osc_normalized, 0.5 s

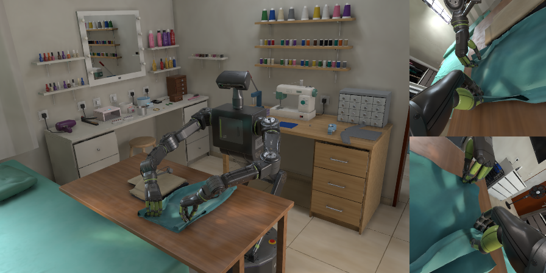R 678 -34 803, 12 -1 -99, 50 87 5, 24, tips 15 26 124, 21 66 125, 4 64 125, -12 64 122, -28 71 110. L 643 135 819, 14 -11 -98, -34 93 -15, 0, tips 15 -40 125, 21 -52 126, 3 -49 126, -12 -47 122, -28 -49 109. Base. Camera 1533 998 1644, -72 -60 -34, -62 78 -5

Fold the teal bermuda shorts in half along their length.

[-0.008, -0.020, 0.004, 0.000, 0.000, 0.000, 0.84, 0.000, 0.047, 0.002, 0.000, -0.037, 0.000, 0.000, -0.046, 0.001, 0.000, -0.047, 0.001, -0.001, -0.057, 0.000, 0.000, 0.000, 0.000, 0.000, 0.000, 0.000, 1.00, 0.000, 0.000, 0.000, 0.000, 0.000, 0.000, 0.000, 0.000, 0.000, 0.000, 0.000, 0.000, 0.000, 0.000, 0.000, 0.000, 0.000, 0.000]
